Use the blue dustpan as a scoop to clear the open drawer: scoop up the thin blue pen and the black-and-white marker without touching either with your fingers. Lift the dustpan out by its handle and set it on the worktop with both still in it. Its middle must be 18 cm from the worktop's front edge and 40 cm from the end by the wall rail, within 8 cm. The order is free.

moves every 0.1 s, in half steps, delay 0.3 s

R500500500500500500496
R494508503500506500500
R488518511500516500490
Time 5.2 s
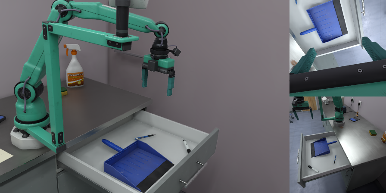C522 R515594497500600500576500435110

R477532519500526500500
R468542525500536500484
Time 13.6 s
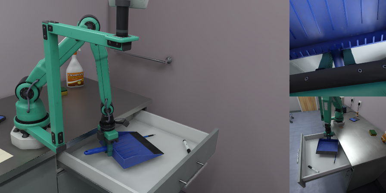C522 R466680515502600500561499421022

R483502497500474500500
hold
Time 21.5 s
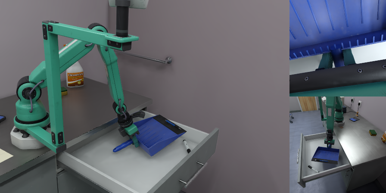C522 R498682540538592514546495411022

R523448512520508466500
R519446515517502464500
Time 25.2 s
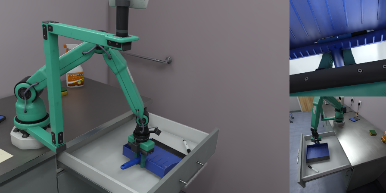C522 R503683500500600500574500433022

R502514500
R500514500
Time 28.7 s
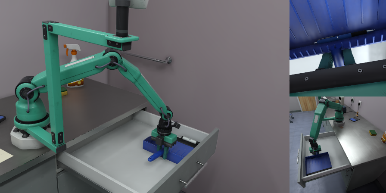C522 R529688525500600500581500441022

R505498505
R508500509
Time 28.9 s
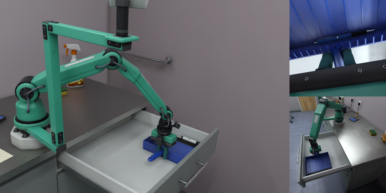C522 R529688525500600500581500441022

R509500513
R509500513
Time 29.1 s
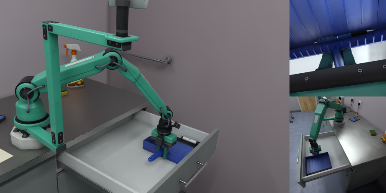C522 R529688525500600500581500441022

R511498512
R511498512
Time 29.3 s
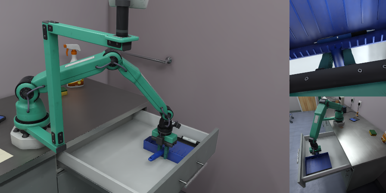C522 R530688526500600500581500441022

R500498500
hold
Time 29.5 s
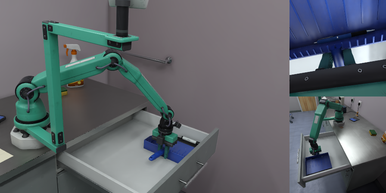C522 R530688527500600500581500442022

hold
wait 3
R498492502502500491500
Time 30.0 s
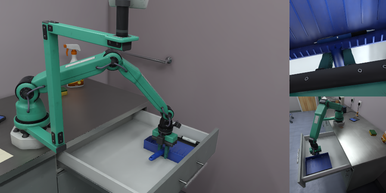C522 R530688527500600500581500442022

R493486505505500483500
R487480509505498475500
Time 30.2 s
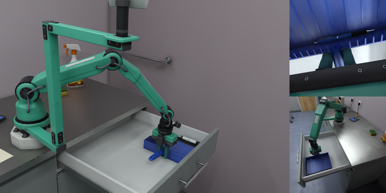C522 R530688527500600500581500442022

R484476511506498470500
R482472514508498468500
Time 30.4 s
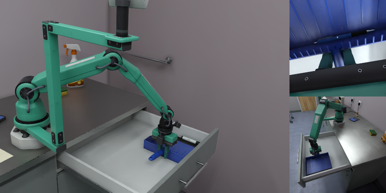C522 R530687527502600500581499442022

R480470514508500468500
R478468504511510471500
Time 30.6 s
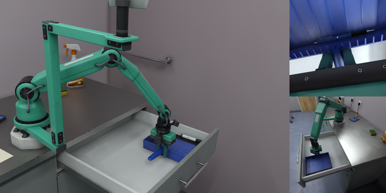C522 R529686527509600502581494442022

R476466492512522477500
R476466482513532483500
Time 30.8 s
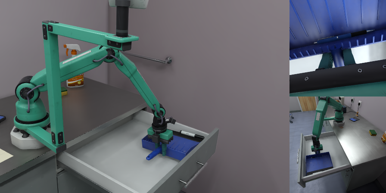C522 R528684528518598504580487442022

R479466478514538489500
R482464481515538491500
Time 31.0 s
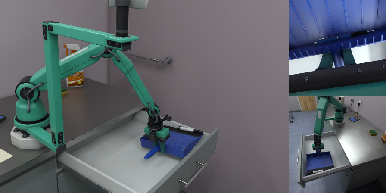C522 R526681528526596505578483440022

R487462484517538491500
R489460488518538488500
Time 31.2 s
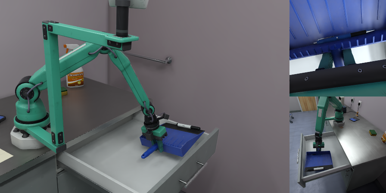C522 R524679526531595506571481432022

R495458493518538488500
R498454498520536486500
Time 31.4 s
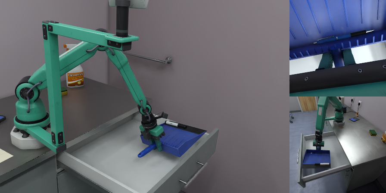C522 R523676525533594506563483424022

R501450504520536486500
R503438507521534484500
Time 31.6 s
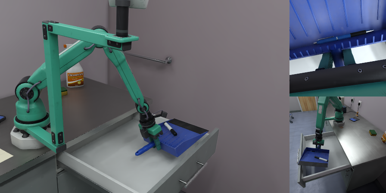C522 R522673523537593506554484417022

R506426509521530482500
R510410510518522476500
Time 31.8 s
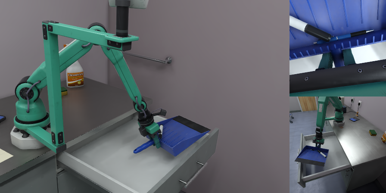C522 R522670523541591507545487411022

R511396512515512473500
R511388512512506469500
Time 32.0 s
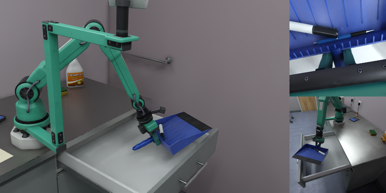C522 R522665523545589508535490407022

R512386512510502469500
R512400510507500472500
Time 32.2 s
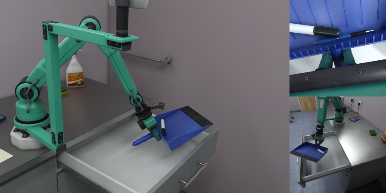C522 R523658524551586509529493405022

R510418508506498478500
R505448505503498485500
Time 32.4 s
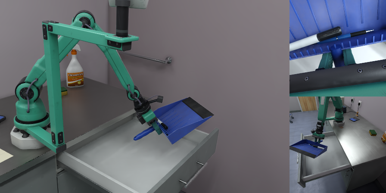C522 R524649525558581511527493404022

hold
hold
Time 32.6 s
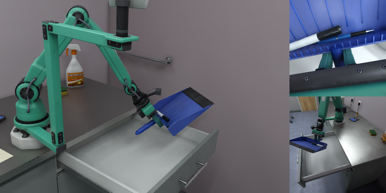C522 R525641526564576512526493404022

hold
hold
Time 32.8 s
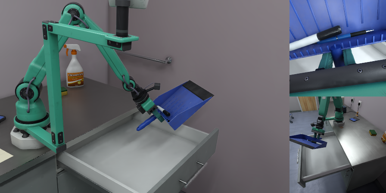C522 R525637526566574513526493404022

R485500505500500502500
R463504511502498508500
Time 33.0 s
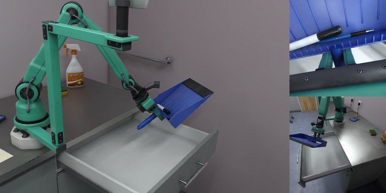C522 R525636526567573513526493404022

R429508524501496516500
R403512533500494522500
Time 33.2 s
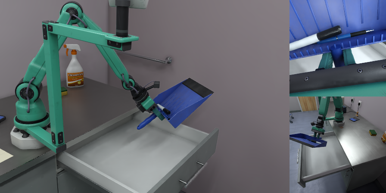C522 R525636526567573513526493404022

R378516542499490529500
R364518547498490531500
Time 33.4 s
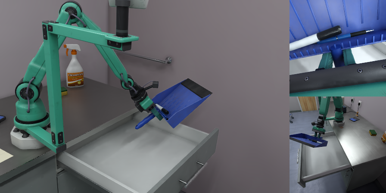C522 R521637528564576513527494404022

R357520548498490533500
R355520549498490533500
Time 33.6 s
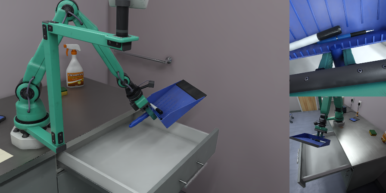C522 R512638530558580514530496405022

R353516549496490533500
R351512551496490531500
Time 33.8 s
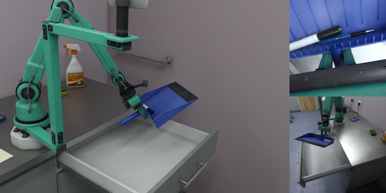C522 R501640534550585515533498406022

R351506551496490529500
R351502551496490529500
